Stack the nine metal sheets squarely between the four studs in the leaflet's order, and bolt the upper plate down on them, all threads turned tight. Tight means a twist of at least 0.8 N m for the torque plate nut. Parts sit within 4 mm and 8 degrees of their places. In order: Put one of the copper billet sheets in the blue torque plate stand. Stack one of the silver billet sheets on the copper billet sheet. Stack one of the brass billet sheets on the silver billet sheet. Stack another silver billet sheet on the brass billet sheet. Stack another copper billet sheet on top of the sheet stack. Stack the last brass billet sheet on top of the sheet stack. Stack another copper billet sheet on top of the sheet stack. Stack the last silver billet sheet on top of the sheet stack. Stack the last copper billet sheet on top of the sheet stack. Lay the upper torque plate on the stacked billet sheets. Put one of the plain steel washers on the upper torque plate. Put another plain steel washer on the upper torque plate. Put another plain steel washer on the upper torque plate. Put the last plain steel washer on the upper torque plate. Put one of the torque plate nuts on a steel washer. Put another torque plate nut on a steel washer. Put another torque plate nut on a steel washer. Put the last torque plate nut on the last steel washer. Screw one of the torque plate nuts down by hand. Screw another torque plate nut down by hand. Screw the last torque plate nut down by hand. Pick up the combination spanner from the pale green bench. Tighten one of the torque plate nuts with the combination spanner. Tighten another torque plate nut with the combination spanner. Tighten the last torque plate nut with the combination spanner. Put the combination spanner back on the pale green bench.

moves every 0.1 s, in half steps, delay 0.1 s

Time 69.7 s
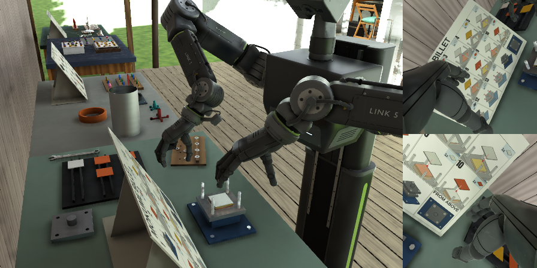C525 R481621470500600499406500465056t513505605i520573606m506574606r492533556l482533550e484536537 L522594400500600500599500487081t513510603i518411604m503410605r489410602l476412586e617558377

R394502577e479592631
R388524569501502502500e483598607
R388540562e487602587
R386548559e493596571
R387550556501502502500e496588554
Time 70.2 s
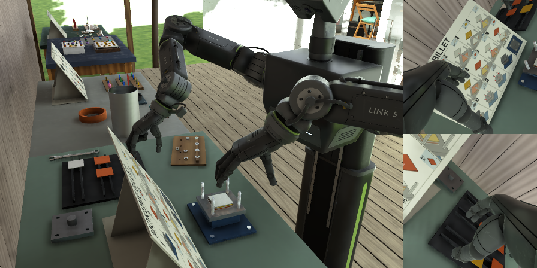C525 R458623484501600499406500466056t513505605i520573606m506574606r492533556l482533550e480553563 L522594401500600500599500487081t513510603i518411604m503410605r489410602l476412586e617558377

R386550554e499576542
R386550554e500554524
R387552552499502503500e500540513
R391552550e496528500
R409550542499502503500e493528494
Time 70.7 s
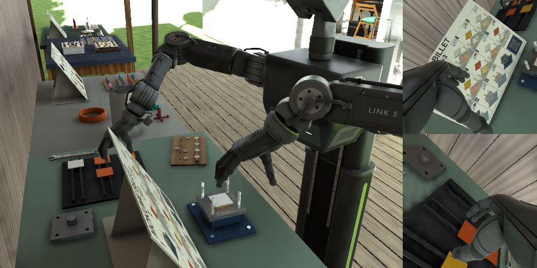C525 R434634495501600500406501467056t513505605i520574606m506574606r492533556l482533550e480567572 L522594401500600500599500487081t513510603i518411604m503410605r489410602l476412586e617557377

R435548530e494526492
R463540515e493526490
R483524506e493522490
hold
hold
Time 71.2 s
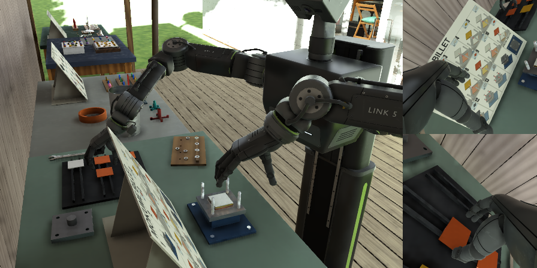C525 R423643500500600500406500467056t513505605i520574606m506574606r492533556l482533550e479572571 L522594401500600500599500487081t513510603i518411604m503410605r489410602l476412586e617558377

hold
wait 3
R504498498
hold
R504498498
hold
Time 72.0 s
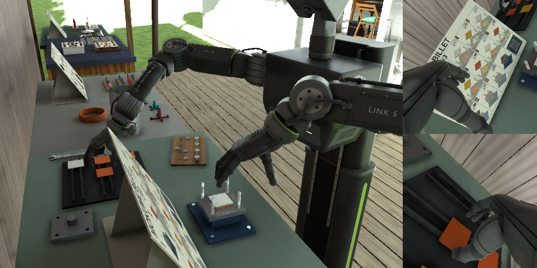C525 R423643500500600500406500467056t513505605i520574606m506574606r492533556l482533550e479573571 L522594401500600500599500487081t513510603i518411604m503410605r489410602l476412586e617557377

hold
hold
R503512501
R503526503
R502536504
R501534502
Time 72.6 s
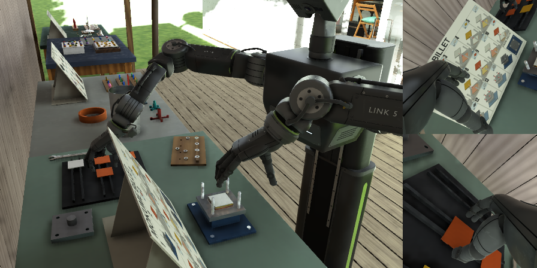C525 R423645500500600500406500467056t513505605i520574606m506574606r492533556l482533550e478574571 L522594401500600500599500487081t513510603i518411604m503410605r489410602l476412586e617557377

R503524501
hold
hold
hold
Rt500503500i500499500m500497500
Rt500505500i500496500m500495500
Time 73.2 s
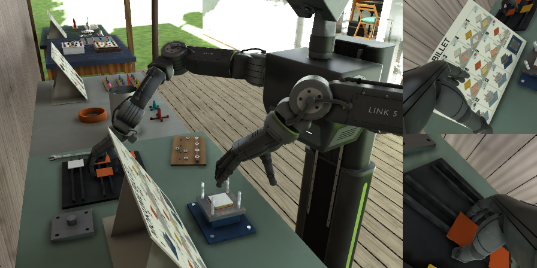C525 R423649500500600500406500467056t513505605i520574606m506574606r492533556l482533550e478576570 L522594401500600500599500487081t513510603i518411604m503410605r489410602l476412586e617557377

Rm500495500
Rt500504500i500496500m500495500
Rt500499500i500496500m500499500
Rt500504500i500499500m500498499r500500499
Rt500505500r500500498l500501498
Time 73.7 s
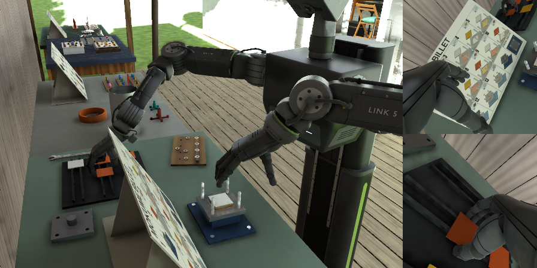C525 R423649500500600500406500467048t513509605i520569606m506569606r492533556l482533550e478576570 L522594401500600500599500487081t513510603i518411604m503410605r489410602l476412586e617557377

Rt500506500r500500497
Ri500499500m500498500l501500498
Rm500497500r500501498l501500498
hold
Rr500501499
hold
R504486500
R512466497
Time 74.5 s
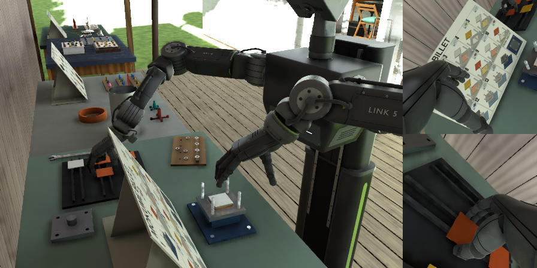C525 R423649500500600500406500467047t513510605i520570606m506569605r492534552l482533546e478576570 L522594401500600500599500487081t513510603i518411604m503410605r489410602l476412586e617557377

R531444486
R562432472e506472508
R590430461e505472506
R608432453502498499500e502472499
R615436449e498474490
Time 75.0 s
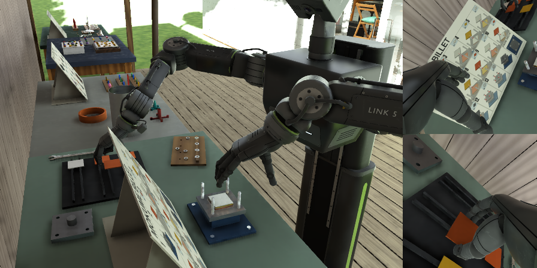C525 R433638495499600500406499467047t513510605i520570606m506569605r492534552l482533546e479572572 L522594401500600500599500487081t513510603i518411604m503410605r489410602l476412586e617557377

R619438448501498497500e494470477
R619440448e490466465
R619440448e489460457
R620442445e489440441
R620448441e492418420
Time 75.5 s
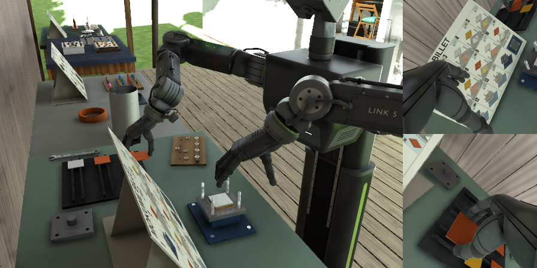C525 R457626485500600500406500466047t513510605i520570606m506569605r492534552l482533546e478566568 L522594401500600500599500487081t513510603i518411604m503410605r489410602l476412586e617557377

R619464432e497400393
R613486424e506394365
R609506417502498499500e519402344
R608518413e529418333
R608520415e542436333
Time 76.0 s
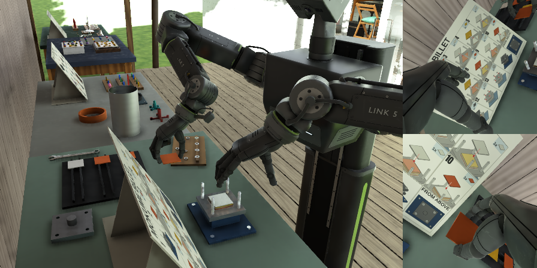C525 R480621469500600500406500466047t513510605i520570606m506569605r492534552l482533546e478547546 L522595401500600500599500487081t513510603i518411604m503410605r489410602l476412586e617557377

R613516420e557442342
R615510425e563460354
R615504430e562478371
R605506441497498499500e550496393
R583514455e543504416
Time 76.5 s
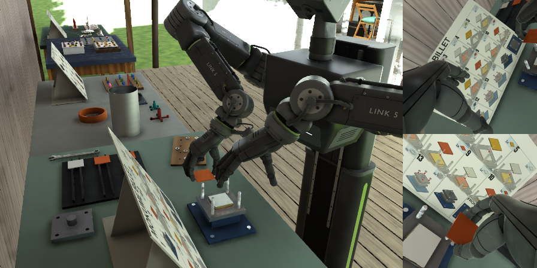C525 R504624453500600501406500466047t513510605i520570606m506569605r492534552l482533546e489536513 L522594400500600500599500487081t513510603i518411604m503410605r489410602l476412586e617558377

R554516473e533502443
R527512487e521500468
hold
hold
hold
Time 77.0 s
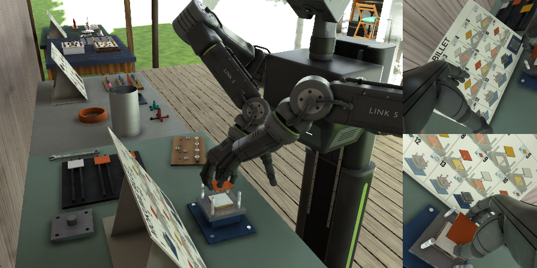C525 R513627448500600500406500465047t513510605i520570606m506569605r492534552l482533546e496536501 L522594400500600500599500487081t513510603i518411604m503410605r489410602l476412586e617557377

hold
hold
R500498504
R498498505
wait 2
Rt501504500r500500499
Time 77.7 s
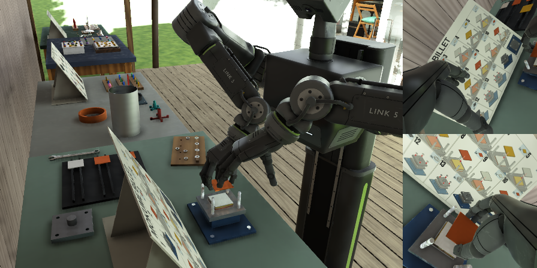C525 R512626448500600500406500465047t513510605i520570606m506569605r492534552l482533546e496536502 L522594400500600500599500487081t513510603i518411604m503410605r489410602l476412586e617557377

hold
hold
R502514504
R500530504
R500544504
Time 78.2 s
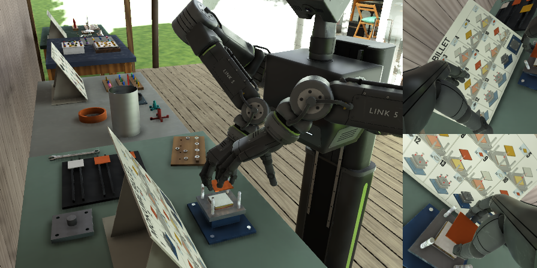C525 R512628448500600500406500465047t513510605i520570606m506569605r492534551l482533546e496536502 L522594400500600500599500487081t513510603i518411604m503410605r489410602l476412586e617557377

R500550504501502502500
R502546504
R502540504
R502526504500500500500
Rt500503500m500498500
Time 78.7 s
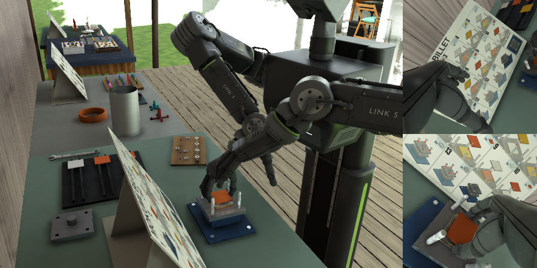C525 R512637448499600500406500465047t513510605i520570606m506569605r492534551l482533546e495543497 L522595400500600500599500487081t513510603i518411604m503410605r489410602l476412586e617557377

Rt500501500i500499500m500499500
Rt500499500i500501500m500501500
Rt500499500i500502500m500502500
Rt500498500i500503500m500502500
Rt500497500i500503500m500503500
Ri500501500
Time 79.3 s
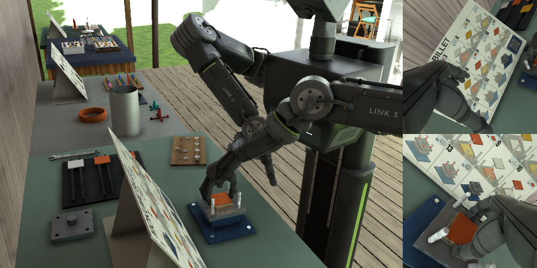C525 R512638448500600500406500465051t513508605i520572606m506571606r492534551l482533546e495544496 L522594400500600500599500487081t513510603i518411604m503410605r489410602l476412586e617557377

Ri500501500m500502500r500500502l500500501
Rr500499502l500499502
Rr500499502l500499502
Rr500500502
Rr500500502l500500501
Rt499499500l500500501
Rl500500501
Rr500500501l500500501
R501486502e504486505
R501462502e506472517
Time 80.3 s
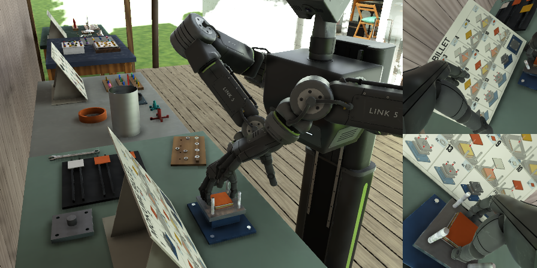C525 R512638448500600500406500465056t512505605i520573606m506573606r492533555l482532549e495544496 L522594400500600500599500487081t513510603i518411604m503410605r489410602l476412586e617557377

R490438511e501454541
R469422529e490446570
R445428552
R419454572
R403482586
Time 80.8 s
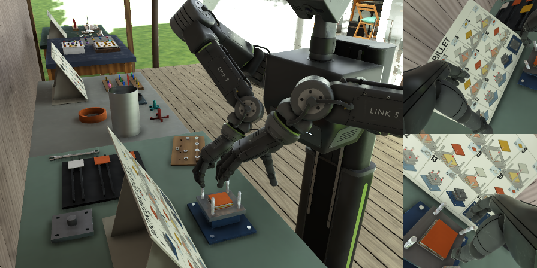C525 R507626453500600500406500465056t512505605i520573606m506573606r492533555l482532550e494535506 L522594400500600500599500487081t513510603i518411604m503410605r489410602l476412586e617557377

R396500594e455502628
R395510597e459514631
R395516597500502500500e455542642
R396522594e450576655
R396528594e456604663
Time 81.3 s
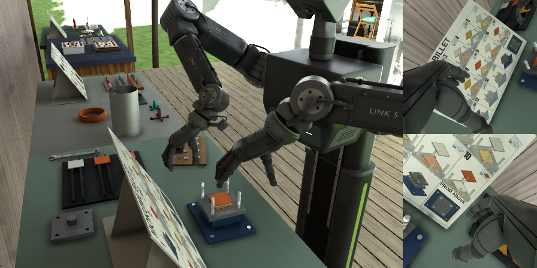C525 R485626471500600500406500465056t512505605i520573606m506573606r492533555l482532550e484536533 L522594400500600500599500487081t513510603i518411604m503410605r489410602l476412586e617558377

R394532595e474616664
R395534597e496616658
R397532596501502502500e514616645
R396532594e527608626
R398532593e536596607
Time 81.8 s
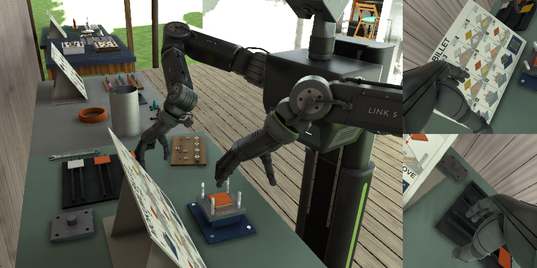C525 R463633490501600500406501466056t512505605i520573606m506573606r492533555l482532550e479558567 L522594401500600500599500487081t513510603i518411604m503410605r489410602l476412586e617558377

R397534591e538578584
R413536579501502502500e531556558
R437542560
R464536536
R483524516
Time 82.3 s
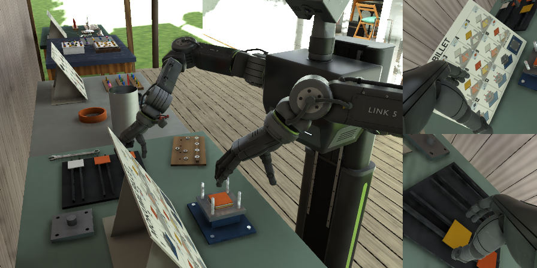C525 R445640506501600500406501467056t512505605i520573606m506573606r492533555l482532550e486574584 L522594401500600500599500487081t513510603i518411604m503410605r489410602l476412586e617558377

hold
hold
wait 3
R502498499
R504498498
hold
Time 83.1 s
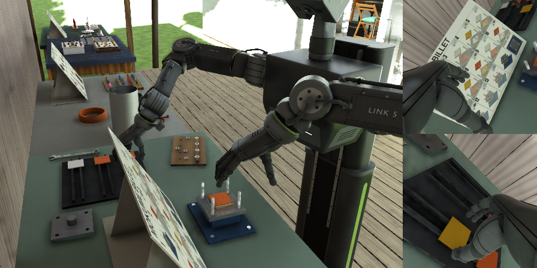C525 R443643507500600500406500467056t512505605i520573606m506573606r492533555l482532550e486575585 L522594401500600500599500487081t513510603i518411604m503410605r489410602l476412586e617558377

R502498499
hold
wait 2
R503512501
R503526501
R503536501
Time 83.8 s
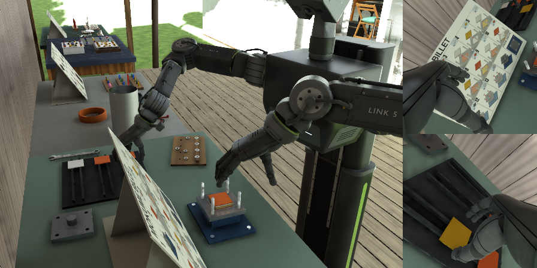C525 R443644507500600500406500467056t512505605i520573606m506573606r492533555l482532550e486575584 L522594401500600500599500487081t513510603i518411604m503410605r489410602l476412586e617558377

R503536501
R503526501
hold
hold
hold
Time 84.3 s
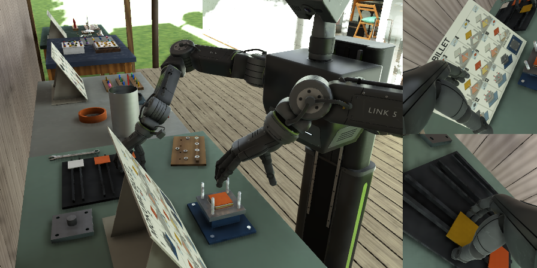C525 R443649507500600500406500467056t512505605i520573606m506573606r492533555l482532550e485577583 L522594401500600500599500487081t513510603i518411604m503410605r489410602l476412586e617558377

Rt500501500i500499500m500497500
Rt500503500i500497500m500495500
Rm500495500
Rt500503500i500497500m500496500
Rt500503500i500496500
Rt500503500m500499500
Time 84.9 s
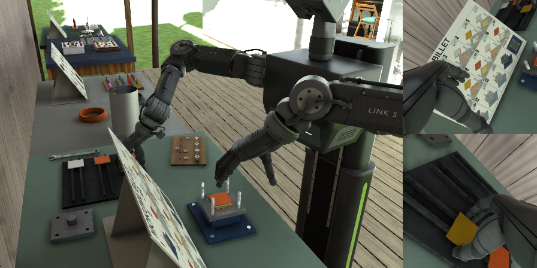C525 R443649507500600500406500467049t512507605i520570606m506568606r492533555l482532550e485577583 L522594401500600500599500487081t513510603i518411604m503410605r489410602l476412586e617558377

Rt500501500i500500499m500498500
Rt500503500m499497499r500500498l500501499
Rt500504500i500499500m499496499l501501498
Rr500500497
Rl500500498
hold
Rm501497500r499501499
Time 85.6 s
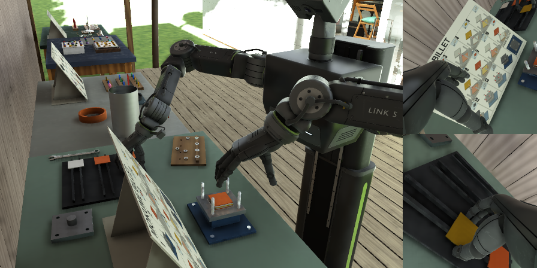C525 R443649507500600500406500467048t513508605i520568606m505567605r492533552l482533547e485577583 L522594401500600500599500487081t513510603i518411604m503410605r489410602l476412586e617558377

hold
hold
R506478495
R517458488
R540442466
R565442446e483480473
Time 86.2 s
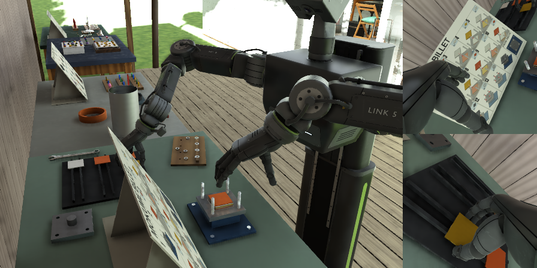C525 R445646506500600500406500467048t513508605i520568606m506567606r491534552l482533547e485576583 L522594401500600500599500487081t513510603i518411604m503410605r489410602l476412586e617558377

R584446429e471474452
R594454422500498500500e465470439
R599458417e461470425
R600460417e460468413
R602460416e462448394
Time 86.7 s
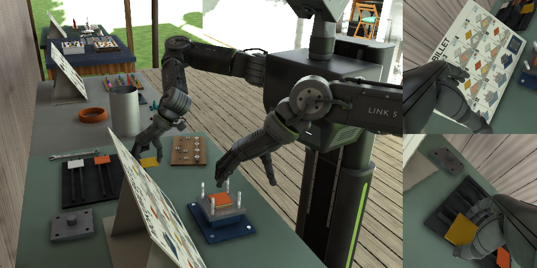C525 R462635491500600500406500466048t513508605i520568606m506567606r491534552l482533547e480571574 L522595401500600500599500487081t513510603i518411604m503410605r489410602l476412586e617557377

R602460416e471422375
R600460417500498500500e486400359
R601462418e505390348
R601466418e526386341
R603472418e547390338
